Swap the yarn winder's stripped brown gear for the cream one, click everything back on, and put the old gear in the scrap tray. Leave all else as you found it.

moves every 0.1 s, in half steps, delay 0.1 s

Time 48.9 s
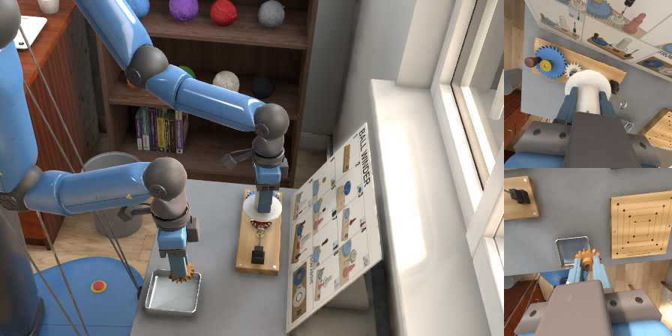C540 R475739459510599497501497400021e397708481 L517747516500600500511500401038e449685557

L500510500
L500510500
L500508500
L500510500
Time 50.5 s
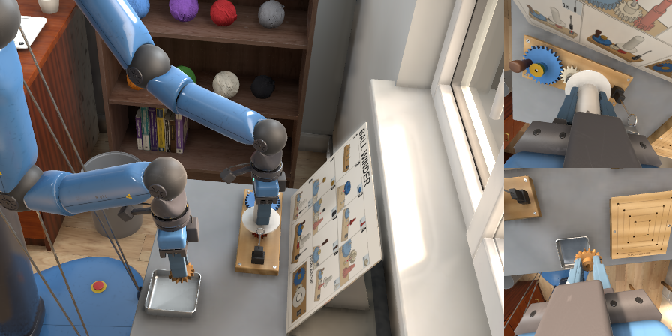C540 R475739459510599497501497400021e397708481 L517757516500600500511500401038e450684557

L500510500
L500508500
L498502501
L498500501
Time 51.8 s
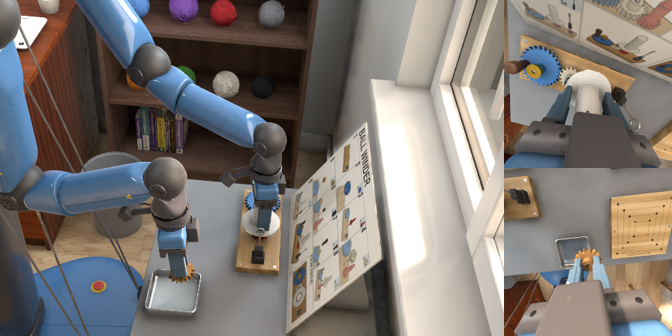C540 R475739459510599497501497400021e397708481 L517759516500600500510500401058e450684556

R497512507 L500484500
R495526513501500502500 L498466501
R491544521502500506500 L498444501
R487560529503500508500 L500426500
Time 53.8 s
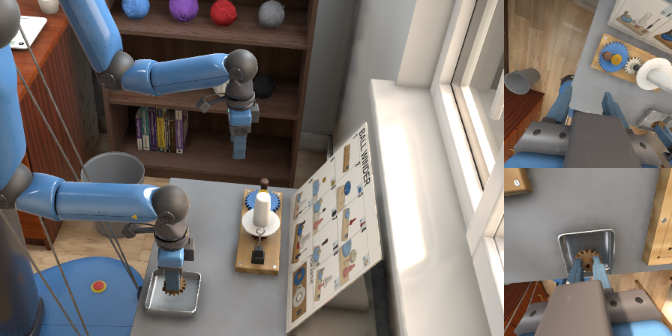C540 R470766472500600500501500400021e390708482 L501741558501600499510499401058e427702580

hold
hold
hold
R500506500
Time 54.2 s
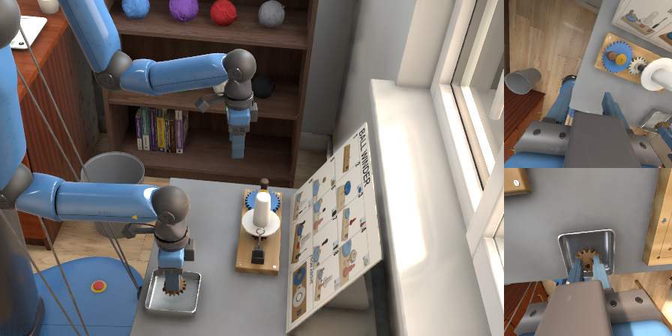C540 R470766472500600500501500400021e390708482 L501742560501600500510499401058e425703581

R500516500
R500526500
R500532500
R500526500
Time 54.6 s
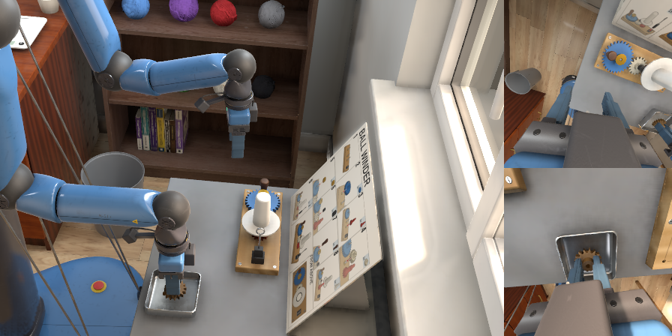C540 R470770472500600500501500400021e390708482 L501742560501600500510500401058e425703581

R500516500500500500515
R500508500
hold
hold
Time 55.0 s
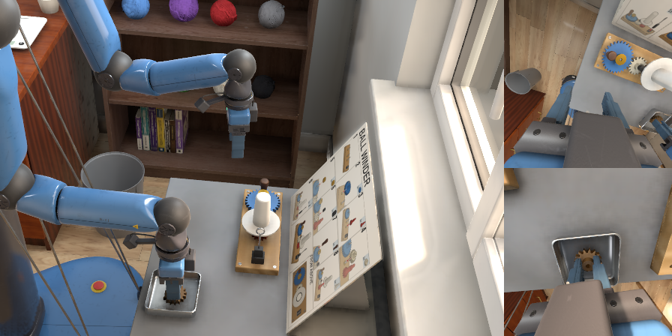C540 R470774472500600500501500400021e391708482 L501742560501600500510500401058e425703581

hold
hold
hold
hold
R498488501
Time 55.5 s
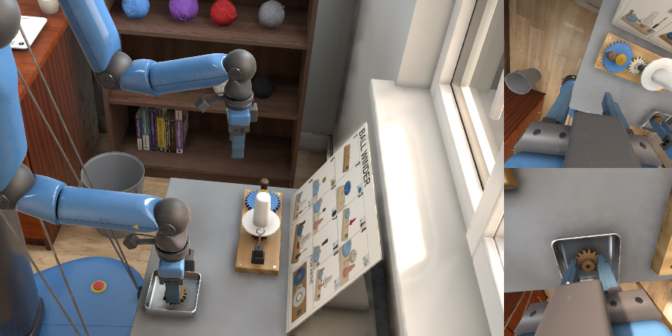C540 R470774472500600500501500400036e391708482 L501742560501600500510500401058e425703581

R500474500500500500522
R500454500
R497436500
R494420499499500496500
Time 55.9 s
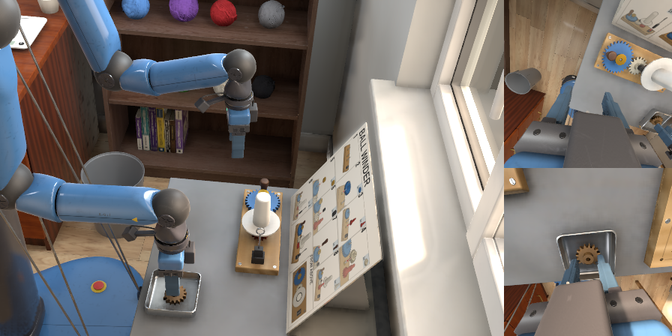C540 R470766472500600500501500400036e390708482 L501742560501600500510500401058e425703581

R493410497500500493500
R492414499498500494500
R492428499498500494500
R494450499
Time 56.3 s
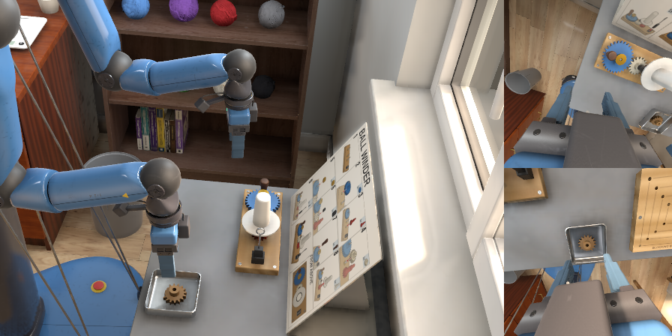C540 R468749472505600499501499400058e388707482 L501742560501600500510500401058e425703581

R497470500
R500486500500500500500
R502496499
hold
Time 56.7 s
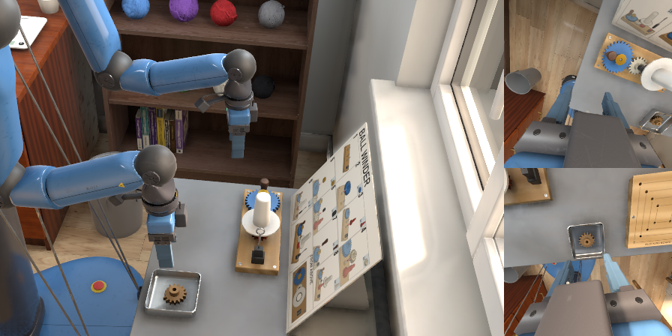C540 R467742472507600499501499400058e388707482 L501742560501600500510500401058e425703581

hold
hold
hold
hold
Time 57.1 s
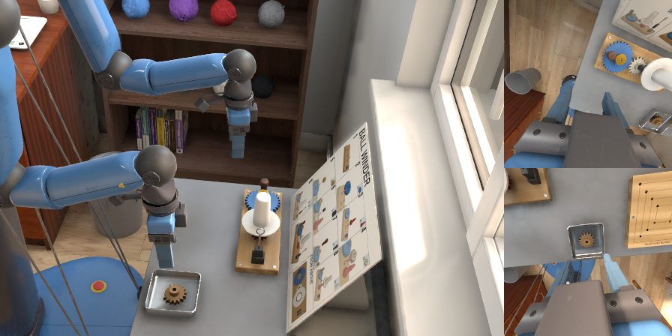C540 R467742472506600499501499400058e388707482 L501742560501600500510500401058e425703581

hold
hold
hold
hold
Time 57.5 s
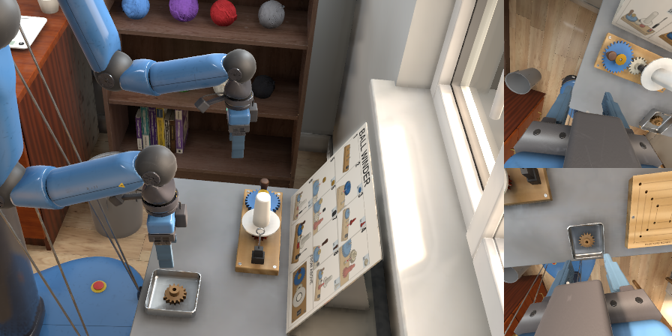C540 R468742472506600499501499400058e388707482 L501742560501600500510500401058e425703581

done
